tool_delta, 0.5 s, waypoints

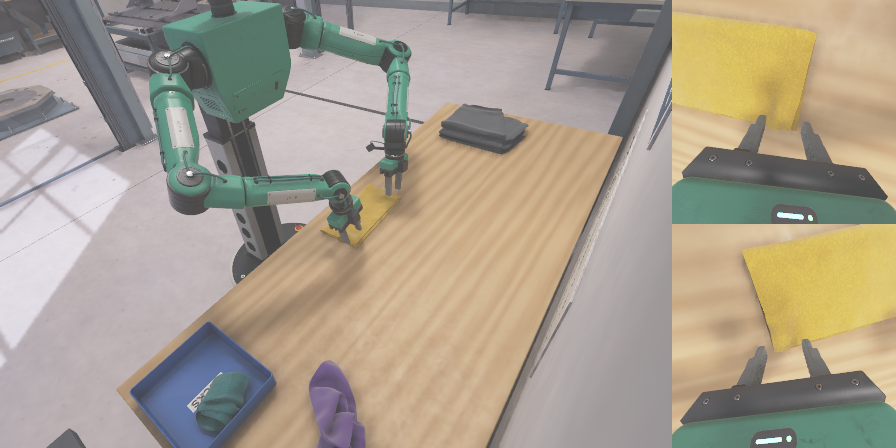R -30 802 844, 16 98 10, 62 -18 76, 52. L 123 802 1060, -5 98 -18, 62 18 76, 52. Base. Camera 1646, -7 67 74, 99 10 0

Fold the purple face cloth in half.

R500501464500507500500 L499500464500507500500 B500500500
